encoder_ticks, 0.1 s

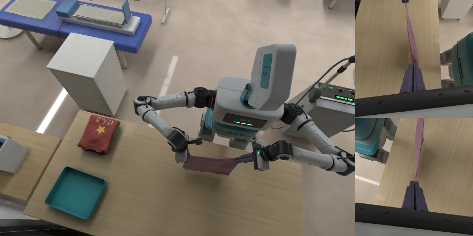R joints 104 66 -76 114 -61 103 -41, 353 -250 1084, -7 23 -97, 99 12 -4, 2. L joints 103 39 -76 124 -69 74 7, 322 7 1083, 1 -48 -88, -99 -12 5, 2. Torso joints 355. Base. Camera 664 -266 2100, -45 -7 -89, -20 98 2
3231,2802,1186,3350,1354,3224,1584,2,3218,2492,1185,3464,1264,2887,2124,2,355,0,0,2048

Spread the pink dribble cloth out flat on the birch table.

3234,2818,1193,3380,1376,3230,1606,0,3222,2498,1193,3494,1275,2884,2154,0,354,0,0,2048
